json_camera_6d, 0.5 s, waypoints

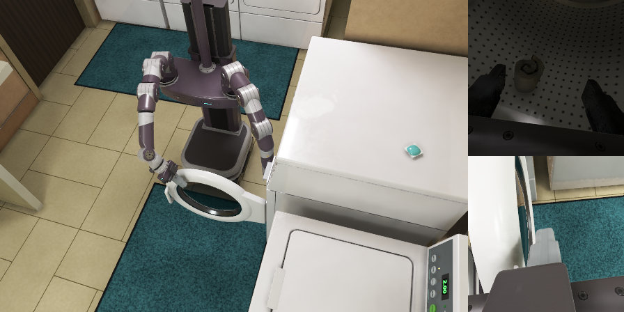R -233 130 1774, 66 61 44, -26 73 -63, 0. L 368 135 2066, 86 29 41, -8 88 -47, 94. Camera 2280, -7 -56 -83
{"right": {"position": [-0.233, 0.130, 1.774], "rotation": [0.710, -0.301, -0.637, -0.256, 0.733, -0.631], "gripper": 0.000}, "left": {"position": [0.368, 0.135, 2.066], "rotation": [0.502, -0.371, -0.781, -0.075, 0.881, -0.467], "gripper": 0.094}}

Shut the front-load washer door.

{"right": {"position": [-0.233, 0.130, 1.774], "rotation": [0.710, -0.301, -0.637, -0.257, 0.731, -0.632], "gripper": 0.000}, "left": {"position": [0.224, 0.035, 2.057], "rotation": [0.576, -0.362, -0.733, -0.036, 0.884, -0.466], "gripper": 0.094}}
